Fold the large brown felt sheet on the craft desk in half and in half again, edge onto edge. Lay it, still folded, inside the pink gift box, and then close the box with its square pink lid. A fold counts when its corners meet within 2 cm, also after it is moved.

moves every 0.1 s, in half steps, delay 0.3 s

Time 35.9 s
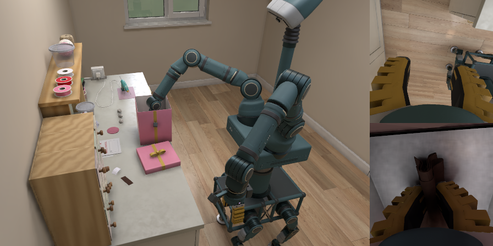C534 R459756600500600500405500469009e514647624 L545700406500600500472500596051e593607459

R500500500
hold
hold
hold
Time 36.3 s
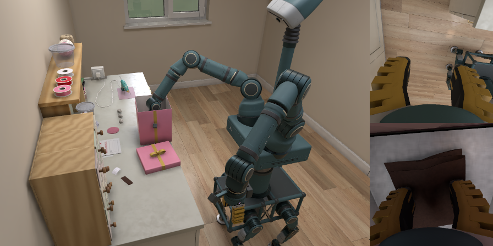C534 R459756600500600499405500469046e514648624 L545700406500600500472500596051e593607459

R500488500
R500472500
R500448500
R500426500
R499408498
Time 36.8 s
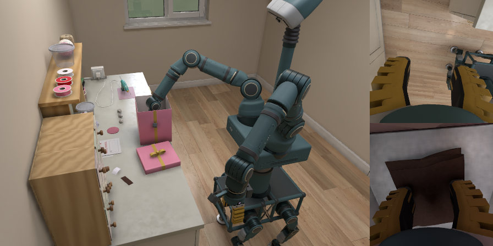C534 R459753600500600499405500469046e515645624 L545700406500600500472500596051e593607459

R502402499502500499500
R500398500
R500398500
R500396500
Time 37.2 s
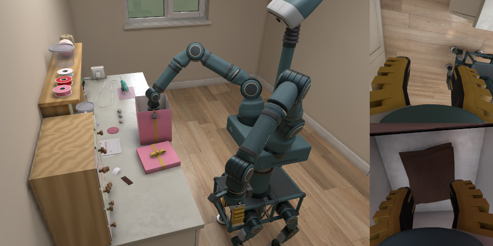C534 R459735600500600500405500469046e521634626 L545700406500600500472500596051e593607459

R500396500
R500406500
R500418500
R498442501
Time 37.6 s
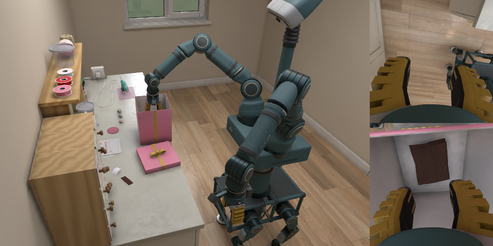C534 R459712600500600500405500469046e528622626 L545700406500600500472500596051e593607459

R498464501
R500484500
hold
hold
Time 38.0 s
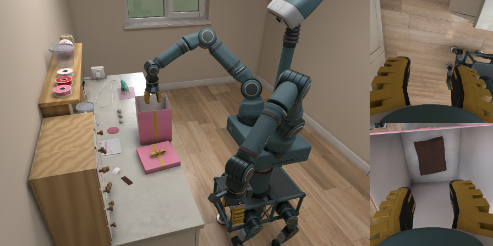C534 R459699600500600500405500469046e532618626 L545700406500600500472500596051e593607459

R501500492500504500500
R502500480500510500500
R506498459500518500500
R510498441500526500497
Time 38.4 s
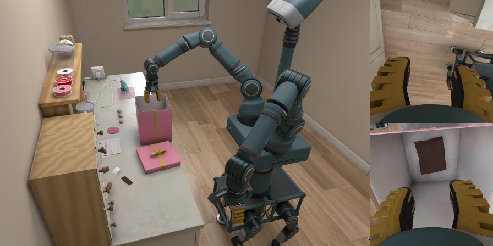C534 R459698599500600500405500470046e533617625 L545700406500600500472500596051e593607459

R513498429500532500500
R514496421500536500500
R513496419500536500500
R513496419500536500500
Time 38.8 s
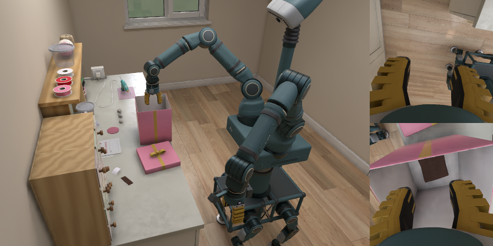C534 R461697588500600500401500488046e532615620 L545700406500600500472500596051e593607459

R514496421500536500500e492500463
R513498426500536500500
R511504430500538500500
R509508437500538500500
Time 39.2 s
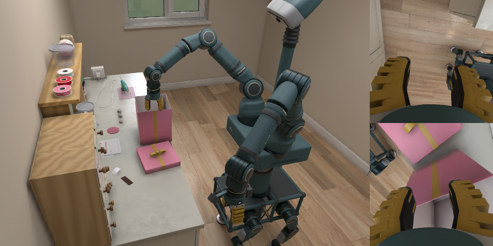C534 R464696570500600500401500515045e530615611 L545700406500600500472500596051e593607459

R510516444500538500500
R510524451498536501500
R508540455498536501500
R508558458500536500500
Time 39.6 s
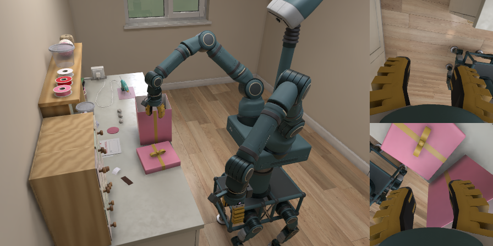C534 R467698556500600500410500543045e529615602 L545700406500600500472500596051e593607460

R505576471500536500500
R502588483500536500500
R501598494500538500500
R500600500500538500500
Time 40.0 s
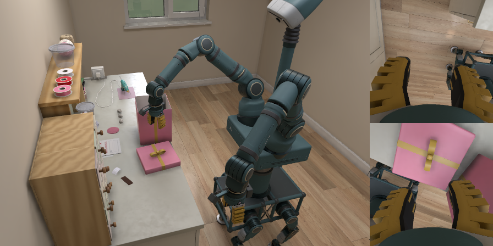C534 R468710547500600500424500565045e525620594 L545700406500600500472500596051e593607460

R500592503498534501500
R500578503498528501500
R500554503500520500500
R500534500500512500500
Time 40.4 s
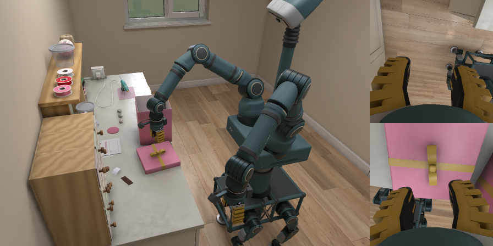C534 R468731547500600500445500584045e519629588 L545700406500600500472500596051e593607460

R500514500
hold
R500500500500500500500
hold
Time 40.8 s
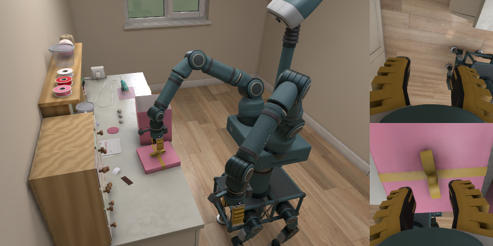C534 R468740547500600500454500589045e517633586 L545700406500600500472500596051e593607459

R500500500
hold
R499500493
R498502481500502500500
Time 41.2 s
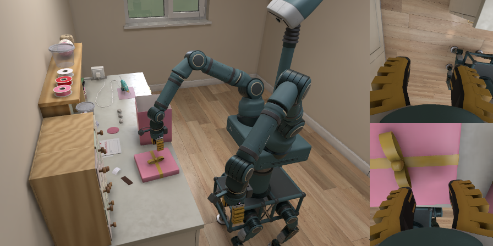C534 R468740547500600500454500589045e517633586 L545700406500600500472500596051e593607459

R497504464
R494504454
R495504458500502500500
R498504471
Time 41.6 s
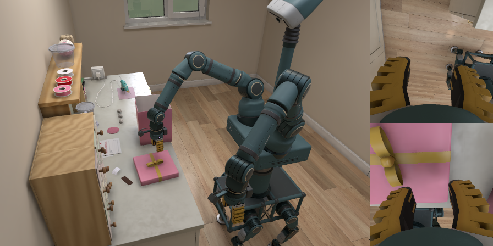C534 R468740543500600500455500589045e516635583 L545700406500600500472500596051e593607459

R500502487
R499500496
hold
hold
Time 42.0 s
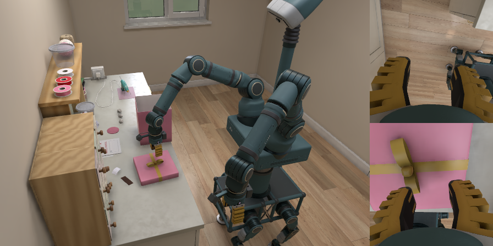C534 R467741537500600500456500590045e516637579 L545700406500600500472500596051e593607460

R499500493
R498500481
R497500467500502500500
R495500458
R497500464500502500500
